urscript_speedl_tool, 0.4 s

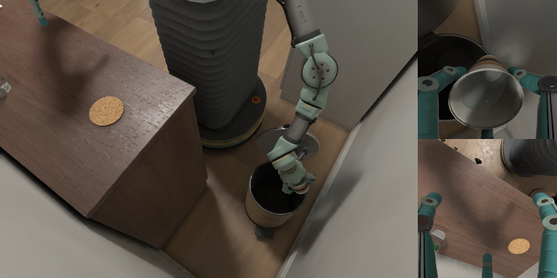R -457 445 680, 0 100 0, 82 0 -57, 142, tips 0 -82 147, 71 41 147, -71 41 147. L 280 1012 335, 40 91 -6, 89 -41 -22, 68, tips 0 42 147, 37 -22 146, -35 -21 147. Camera 1480, -6 88 46, 100 6 0

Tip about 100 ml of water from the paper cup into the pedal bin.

speedl(in_tool([-0.002, 0.001, 0.002, 0.00, 0.00, 0.00]), a=5) # right
rq_move(0) # right
set_thumb([0.000, 0.000, 0.000]) # right
set_index([0.000, 0.000, 0.000]) # right
set_middle([0.000, 0.000, 0.000]) # right
speedl(in_tool([0.000, 0.000, 0.005, 0.00, 0.00, 0.00]), a=5) # left
rq_move(160) # left
set_thumb([0.000, -0.004, -0.002]) # left
set_index([-0.002, 0.002, -0.001]) # left
set_middle([0.000, 0.000, 0.000]) # left
